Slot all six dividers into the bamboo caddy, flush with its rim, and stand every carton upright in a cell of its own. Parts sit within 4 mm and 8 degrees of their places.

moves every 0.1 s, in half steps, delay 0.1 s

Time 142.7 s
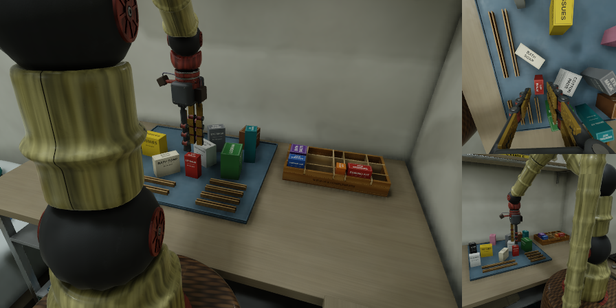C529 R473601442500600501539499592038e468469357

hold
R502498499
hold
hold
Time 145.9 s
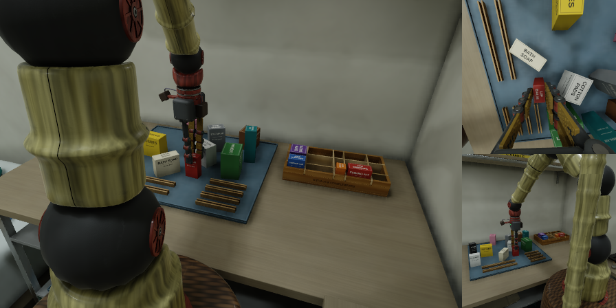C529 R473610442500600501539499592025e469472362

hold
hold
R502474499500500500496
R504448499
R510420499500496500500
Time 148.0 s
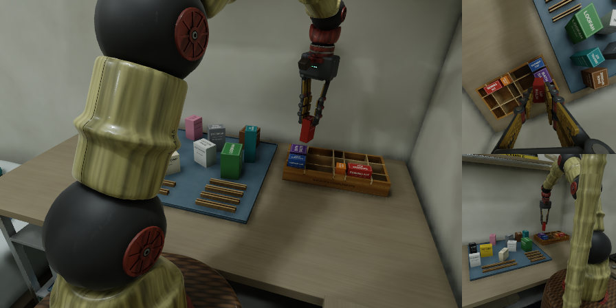C529 R566585456499600501418499557025e510485373

R618502517501450496500
R594516515501458497500
R566534509501470497500
R535548503501484497500
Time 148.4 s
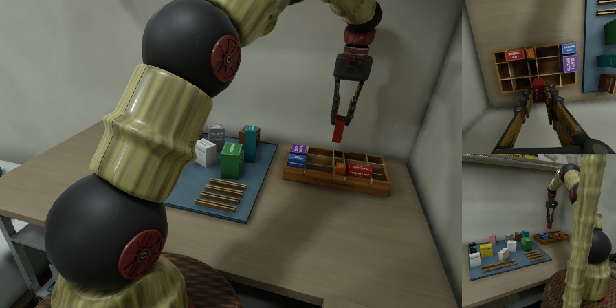C529 R588591460500600500404500528025e522497379

R511548501501494497500
R497538499
R496522499
R497508499
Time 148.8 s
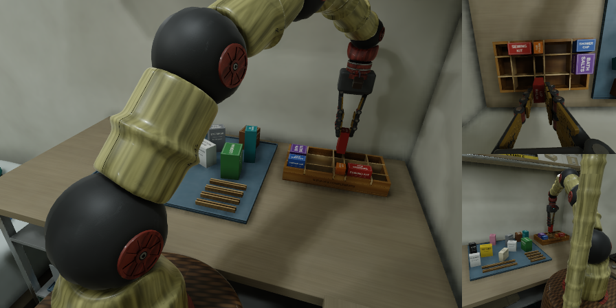C529 R589598460500600500404500527025e524501381

R497500499
hold
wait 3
R495496497
hold
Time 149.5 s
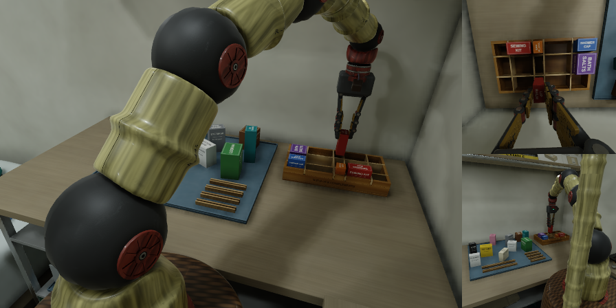C529 R589598460500600501404500527025e524501381

R495494497
hold
hold
hold
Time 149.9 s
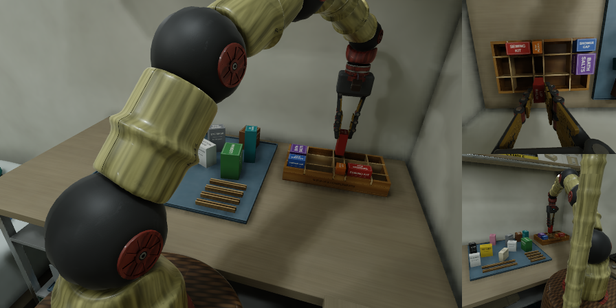C529 R588598460500600501404500527025e524501381

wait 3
R497500497
R497506497
R497516497
R497526499
R497538499
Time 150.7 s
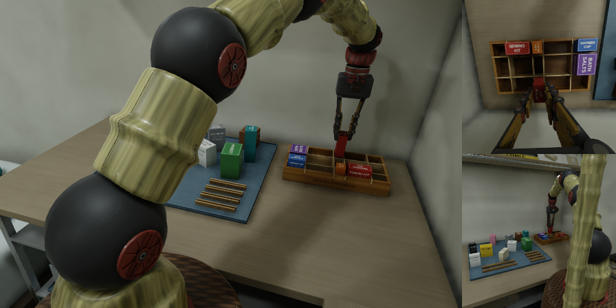C529 R588601460500600500404500527025e524502381

R497540499
R497532497
R499520496
R499508496
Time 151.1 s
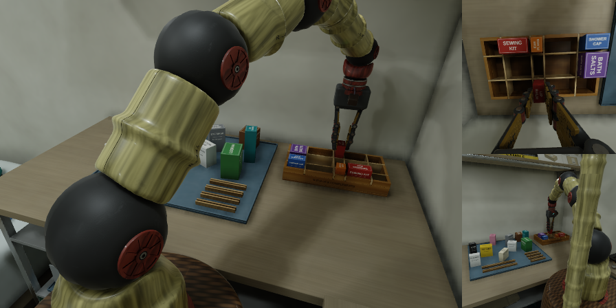C529 R588610460500600500404500527025e525505383

hold
hold
R497496499500500500510
R497496499500500500504
hold
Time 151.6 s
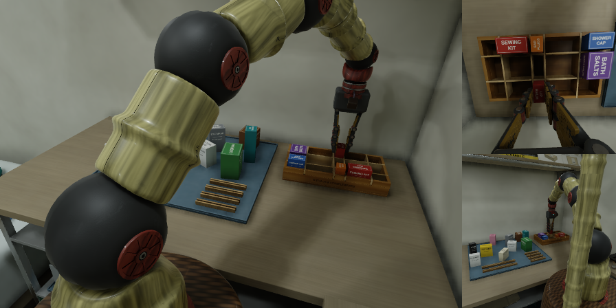C529 R589610460500600500404500527025e525505383

hold
hold
hold
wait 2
R497474497
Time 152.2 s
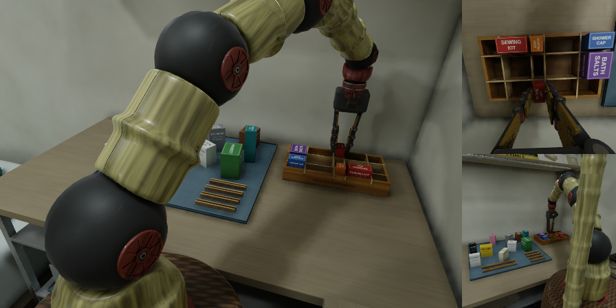C529 R588610460500600500404500527029e525505383

R495448497500498500500
R478418499500494500500
R455410498500488500525
R418428500500478500500
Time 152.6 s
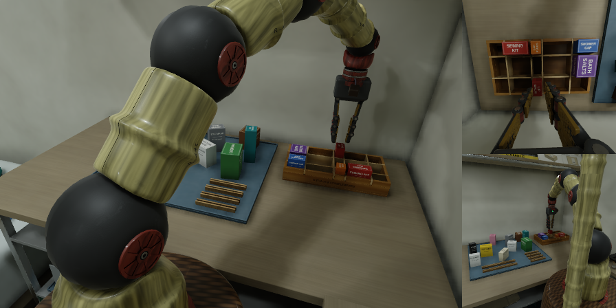C529 R582594460501600501402500521029e521498380

R386456500500470500500
R365482501500464500500
R363490502500462500500
R363496500499462503500
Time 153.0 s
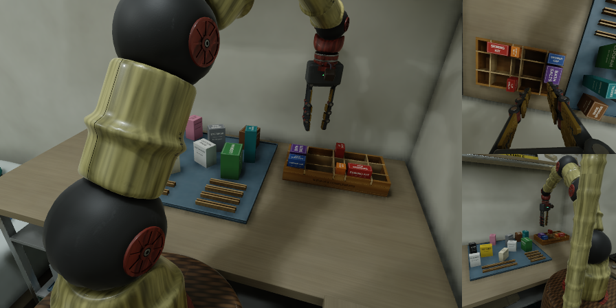C529 R558591460501600501400501499046e506485376

R365496501499462503500
R365496501501462502500
R363498500500462500500
R363496500500464500500
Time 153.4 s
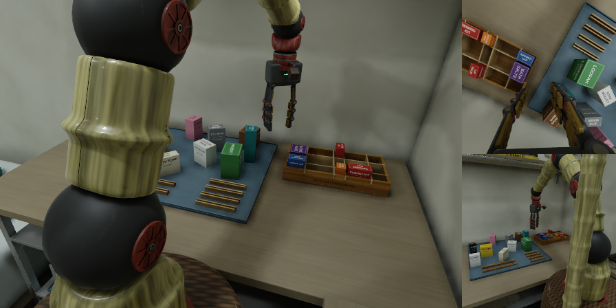C529 R527591461501600501405502468054e492478372

R363496500499464503500
R363496502499462503500
R365498501499462503500
R370504502501464502500
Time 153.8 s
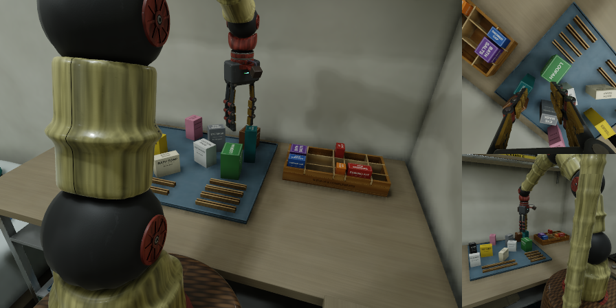C529 R498592461501600501417501444054e480474370

R380510502501468502500
R410528501501474502500
R441542499501482502500
R472540499
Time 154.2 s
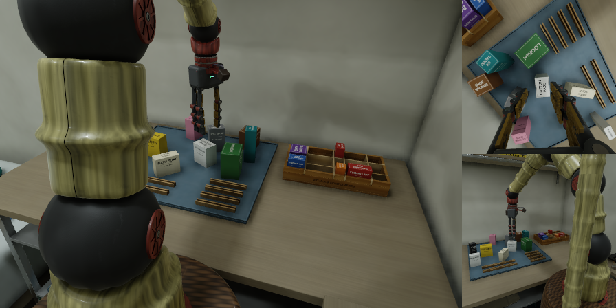C529 R481597462501600501427501431054e472475371

R493526498
R502508499501500502500
hold
hold
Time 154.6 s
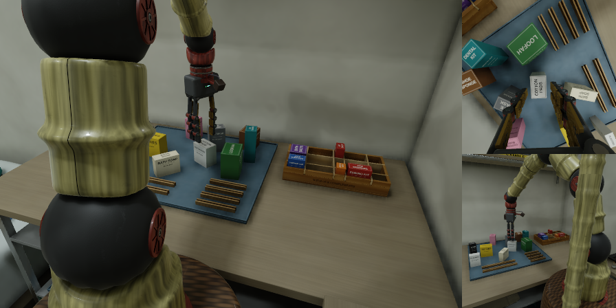C529 R480601462500600501428501431054e472476372

hold
hold
R501498497
R503498497
R505498496
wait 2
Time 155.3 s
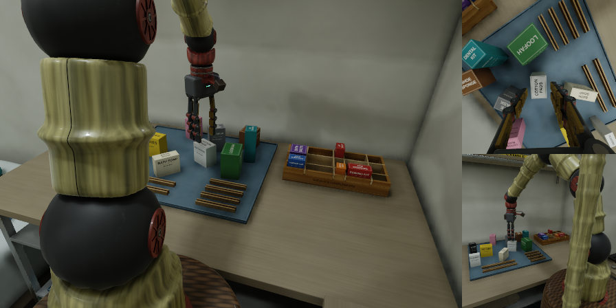C529 R480601462500600501428501431054e472476372

hold
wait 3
R502506499
R502516499
R502530499
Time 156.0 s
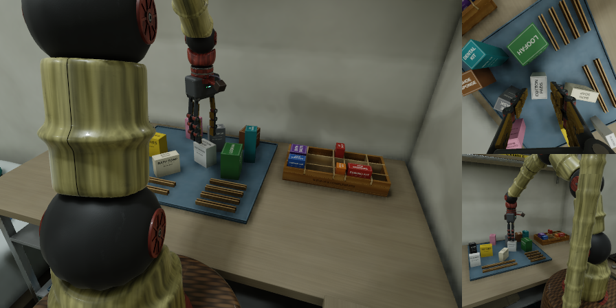C529 R480603462500600501428501431054e472477373

R502536499
R501532497
R501520497
R501508497
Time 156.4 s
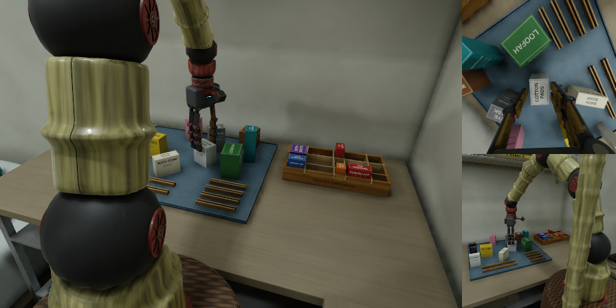C529 R481610462500600501428501431054e472480376

R501502497
hold
R501498497500500500485
hold
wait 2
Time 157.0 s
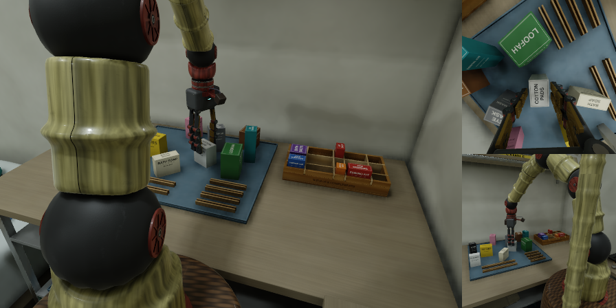C529 R481611462500600501428501431053e472480377

hold
hold
hold
hold
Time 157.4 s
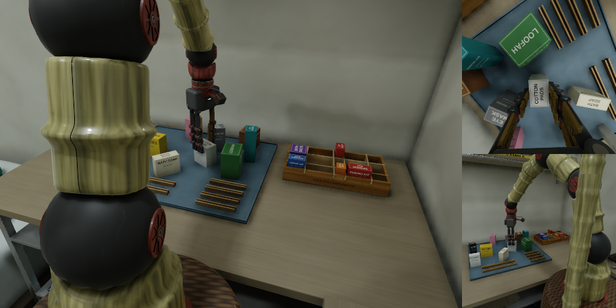C529 R481611462500600501428501431041e472480376

R502496499500500500496
hold
R501496497
hold
hold
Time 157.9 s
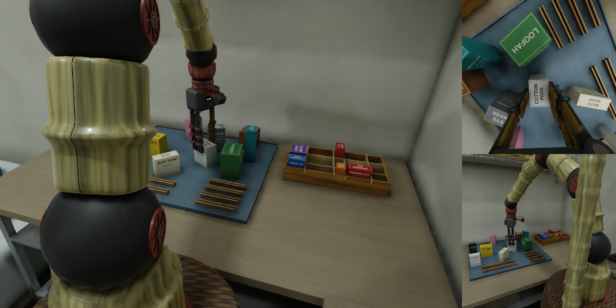C529 R481611462500600501428501431041e472480377

hold
hold
R502472499
R502446499
R506414498501498502500
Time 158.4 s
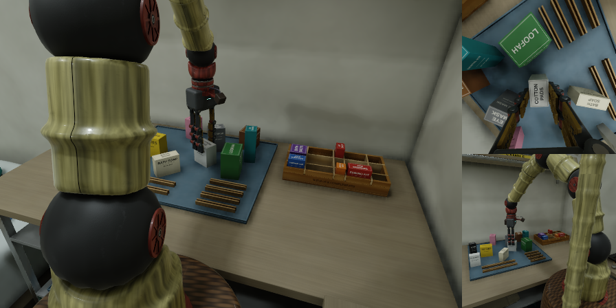C529 R481606462500600501428501431041e472478374

R515400495
R549390496500494500500
R587396494500490500500
R618422494498486501500
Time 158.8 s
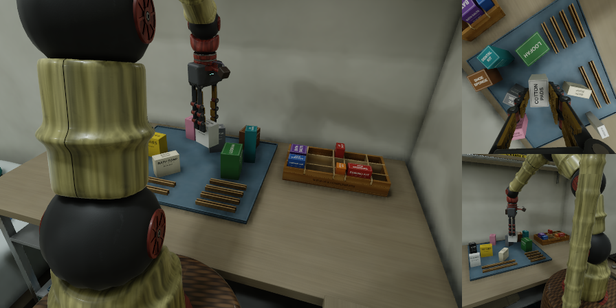C529 R487587462500600501430501428041e475471366

R633450493498484501500
R639478493499482498500
R640492491501482497500
R638498489501482497500
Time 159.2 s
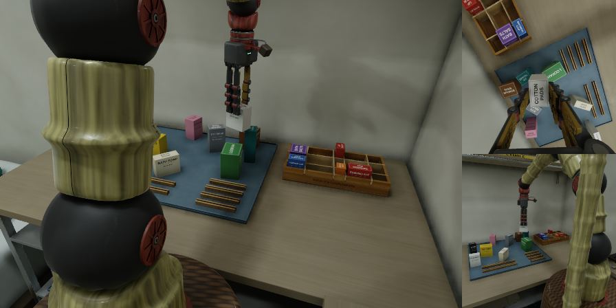C529 R514578461499600501439500420041e486472367

R638498491499482498500
R638500491499482498500
R638500491501484497500
R638498491501484497500
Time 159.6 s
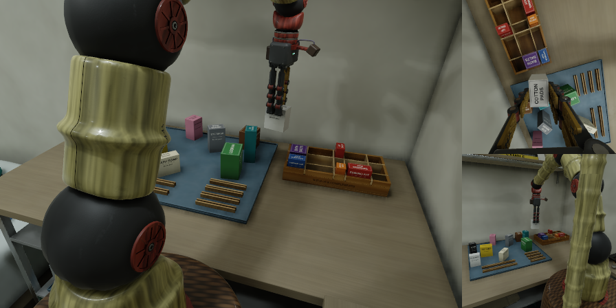C529 R547578459499600501451500413041e499478370

R637498492501482497500
R637498492501482497500
R634500491501484497500
R632498491501484497500
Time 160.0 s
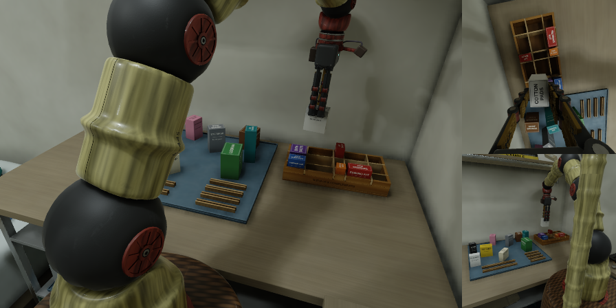C529 R573578458499600501461500408041e514488375

R626500491499484498500
R606512494499486498500
R578526495501490497500
R541542497501494497500
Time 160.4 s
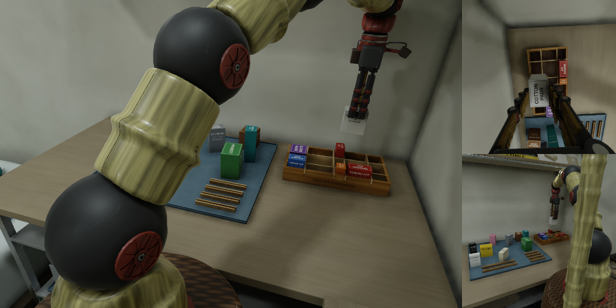C529 R597580457499600500471500404041e529501379

R514548497
R497542499
R496524499
R497510499
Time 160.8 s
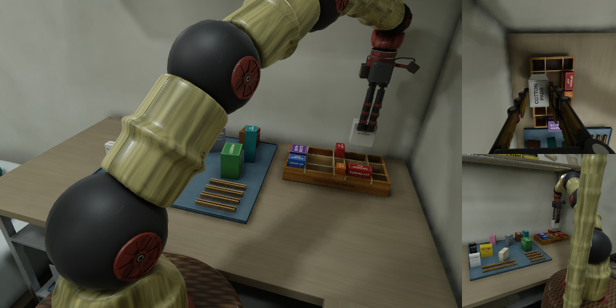C529 R601590457500600501473500404041e530505380

hold
hold
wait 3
R495494497
R492494496
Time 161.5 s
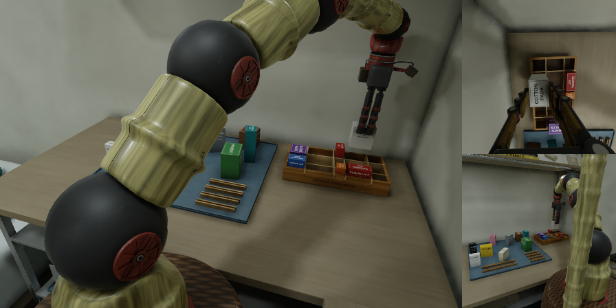C529 R601591457500600501473500404041e530505380

hold
R495494497
hold
hold
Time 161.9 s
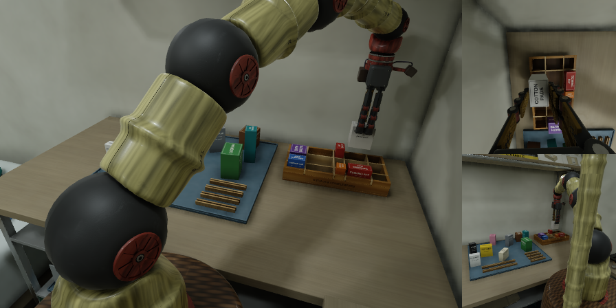C529 R601590456500600501473500404041e530504380

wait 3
R497500497
R497506497
R497520497
R497532499
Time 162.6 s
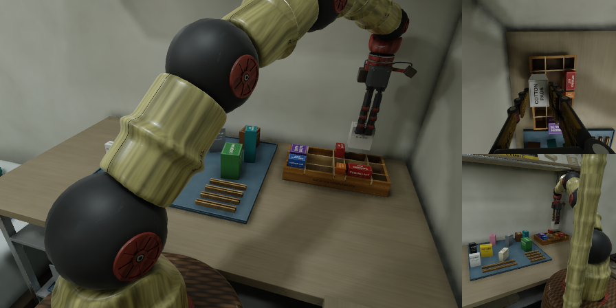C529 R601592456500600501473500404041e530505380

R497544499
R497548499
R497552497
R497550497
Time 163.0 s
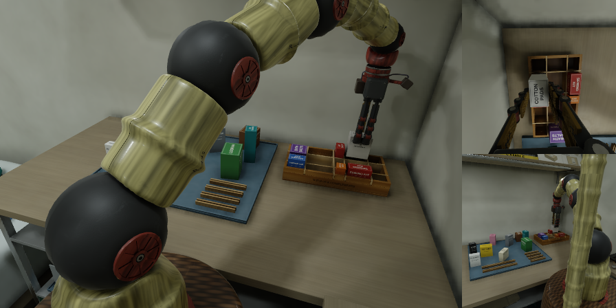C529 R601602457500600500473500404041e531508381

R497540497
R497528499
R497512499
hold
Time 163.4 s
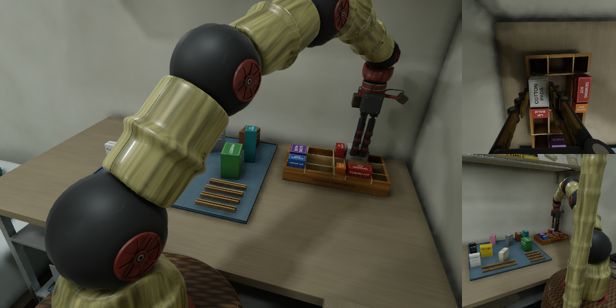C529 R601611457500600500473500404041e532511382

hold
R499496496499500498510
R499496496499500498505
hold
hold
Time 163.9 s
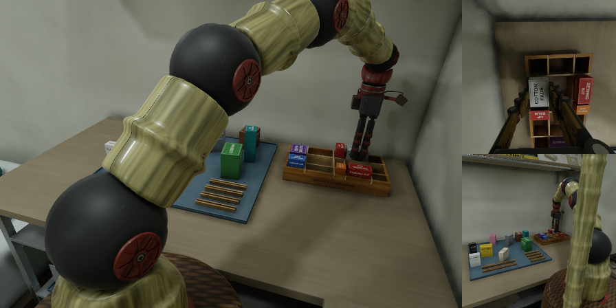C529 R601611456500600500473500404042e532511382

hold
hold
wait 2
R496472499
R492448501
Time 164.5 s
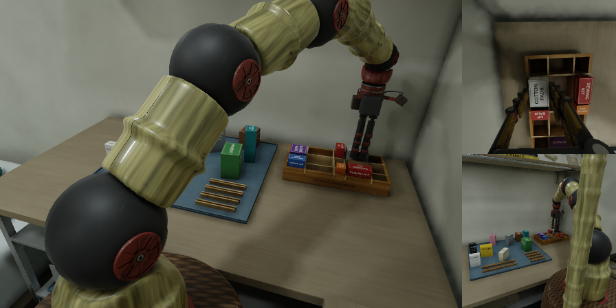C529 R601610456500600500473500404046e532510382

R470428510502502499500
R439430520500504500529
R406450536500504500500
R384476545500506500500
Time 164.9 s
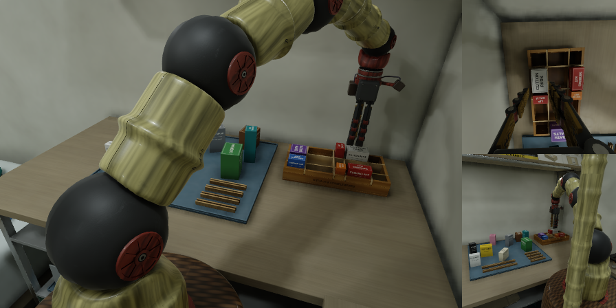C529 R593597460501600501471501404046e524501381

R373496549499506503500
R374496553501506502500
R376496550500506500500
R375494548500508500500
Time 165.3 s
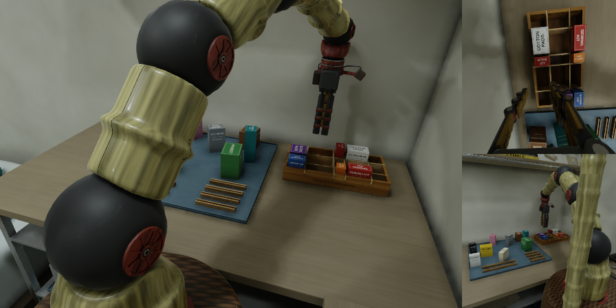C529 R567597471500600501467501406057e511496385

R373494549501508502500
R375496548501506502500
R375498548501506502500
R379498547501506502500
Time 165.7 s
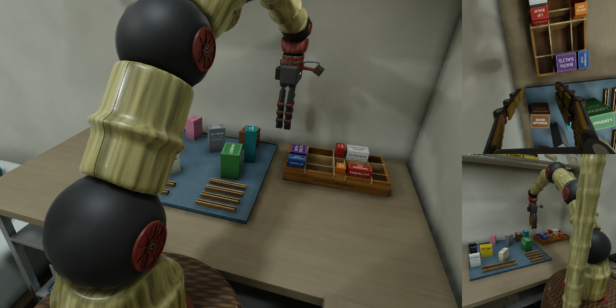C529 R537596483500600501462501408075e499494390

R392496543501506502500
R412498534500504500500
R444508521
R473520509
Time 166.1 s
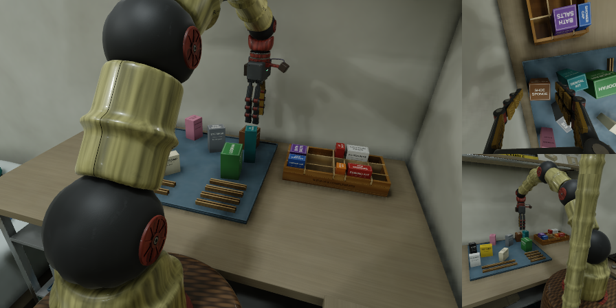C529 R519597490501600500459501409075e490496394

R494522500
R499518498
R499508498
hold
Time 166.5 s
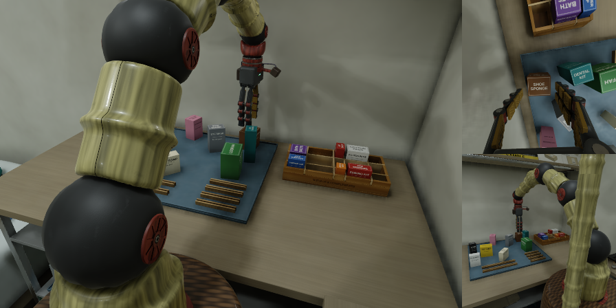C529 R518601491500600500459500409075e490497395

hold
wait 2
R501498497
R503498497
hold
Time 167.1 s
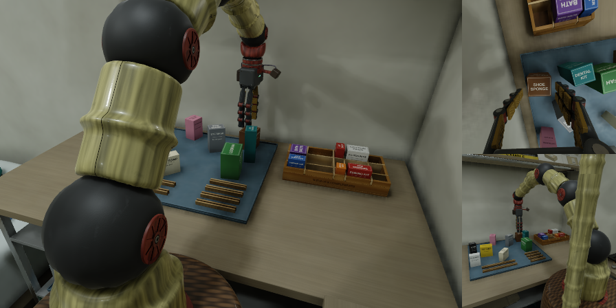C529 R518602491500600500459501409075e490497395

hold
hold
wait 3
R501504496
R501516496
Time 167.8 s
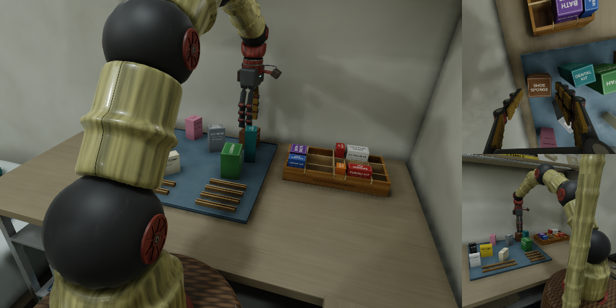C529 R518603491500600500459501409075e490498395

R501530496
R499536498
R499532498
R499520498
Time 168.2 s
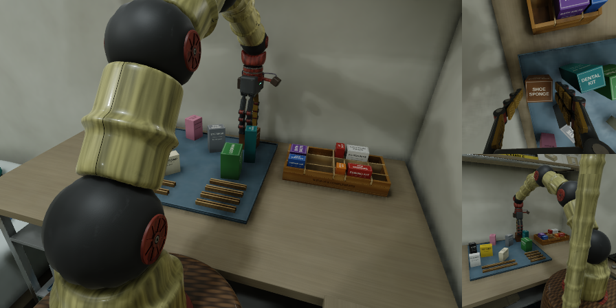C529 R518610491500600500459500409075e491500397

R499506498
R499500496
hold
hold
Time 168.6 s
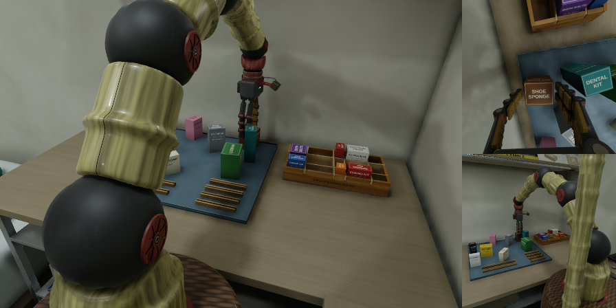C529 R518611491500600500459500409075e491501397

R499496498500500500484
hold
hold
hold
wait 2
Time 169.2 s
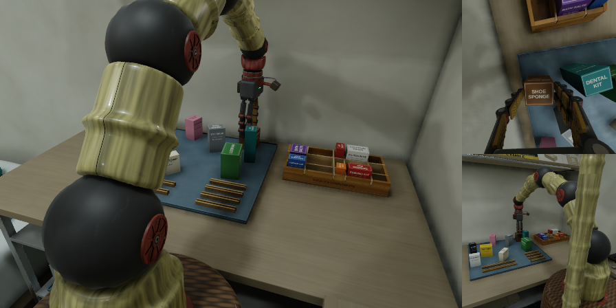C529 R518611491500600500459500409063e491501397

hold
hold
R499474498
R501450497500502500500
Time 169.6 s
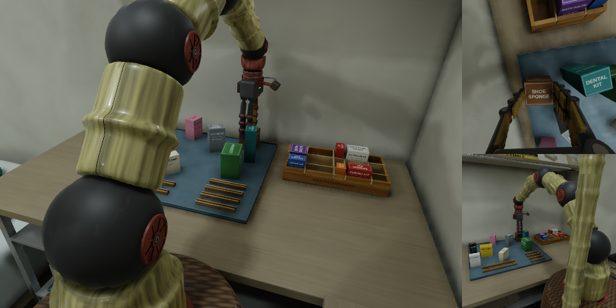C529 R518610491500600500459500409062e491500397

R514420491502508499500
R530408477500516500500
R564414459501532502500
R592436442501548502500
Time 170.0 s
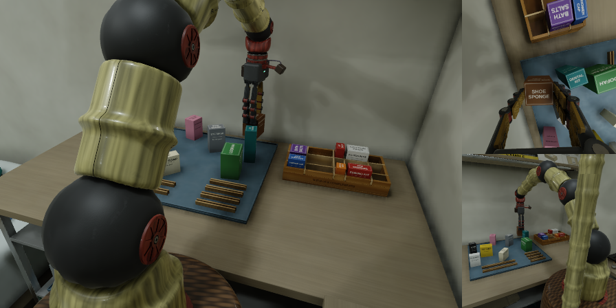C529 R528592485500600501444501417062e493492390

R608468432500556500500
R610486431498556501500
R610498431498558501500
R612498431499558498500
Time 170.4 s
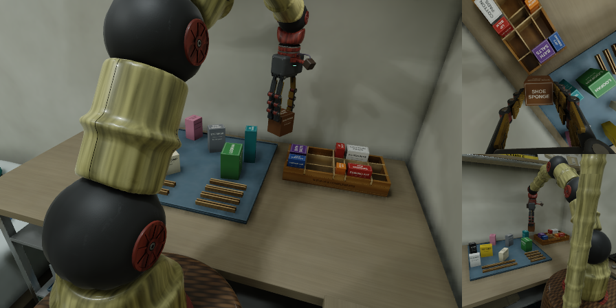C529 R548589473499600501418500443062e503489382

R610496431499558498500
R609494429499558498500
R609496429497558499500
R608496432497556499500
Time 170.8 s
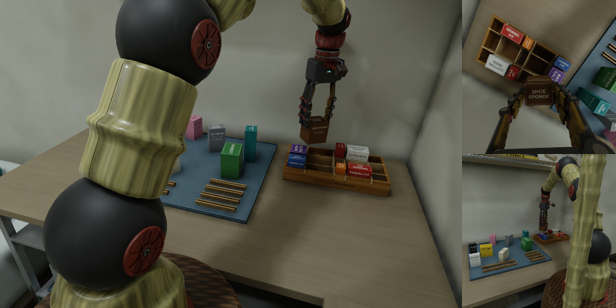C529 R572589458500600501402500483062e513489376

R607496435499554498500
R599496437499552498500
R580496448499544498500
R555496463499532498500
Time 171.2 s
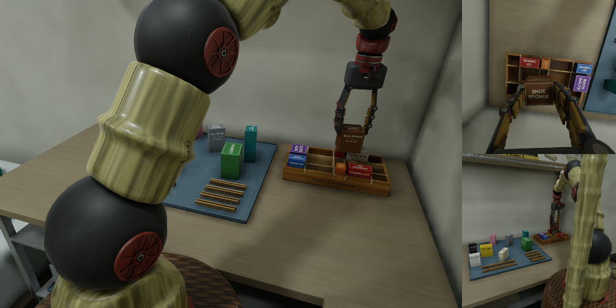C529 R594589445500600501403499522062e523492371

R527496480499516498500
R509498490
R499504496
R497510499500500500500
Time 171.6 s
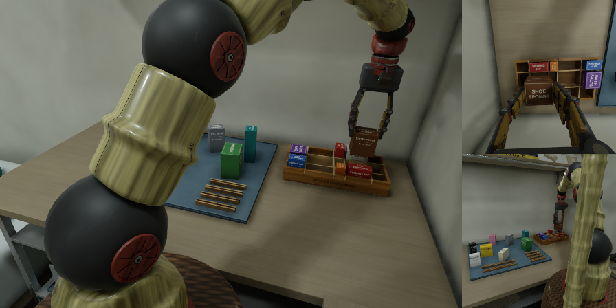C529 R597590443500600500404500527062e525493371

R497506499
hold
hold
hold
hold
